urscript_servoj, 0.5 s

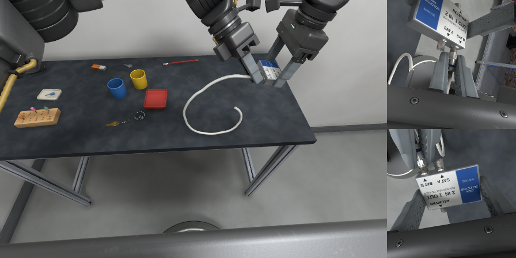R joints 127 39 -111 110 -70 33 74, 490 -229 1045, -1 23 -97, 100 0 -1, 74. L joints 106 -3 -93 73 -51 45 -66, 465 -173 1050, -39 -57 -72, -83 -11 54, 10. Torso joints 658. Camera 122 -5 1343, 57 -3 -82, -6 -100 0
servoj([2.2203, 0.6790, -1.9450, 1.9156, -1.2136, 0.5686, 1.2944]) # right
rq_move(83) # right
servoj([1.8435, -0.0541, -1.6185, 1.2741, -0.8930, 0.7786, -1.1528]) # left
rq_move(231) # left
set_torso([0.658])

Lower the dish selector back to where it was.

servoj([2.2219, 0.6742, -1.9449, 1.9203, -1.2152, 0.5583, 1.3047]) # right
rq_move(105) # right
servoj([2.0982, -0.0519, -1.7451, 1.9124, -0.8108, -0.2587, -1.4116]) # left
rq_move(255) # left
